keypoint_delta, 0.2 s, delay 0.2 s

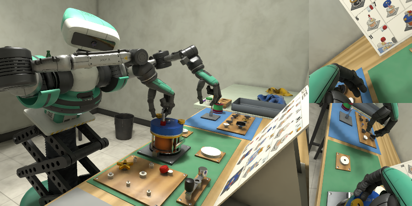R 30 237 771, 0 100 -1, 88 1 48, 26, tips 15 26 125, 24 67 126, 6 67 125, -10 40 66, -22 39 59. L 235 224 932, 0 100 0, -89 0 45, 29, tips 15 -24 124, 24 -69 125, 6 -69 125, -10 -40 66, -22 -40 59. Base. Camera 356, 1 25 97, 100 -5 0

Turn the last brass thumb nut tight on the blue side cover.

R501502497532500486468499519t500506500i500494500m500495500r500500500l500500500 L500500500496500502504500498t500501501i500500500m499500501r500500500l501500499 B500500500
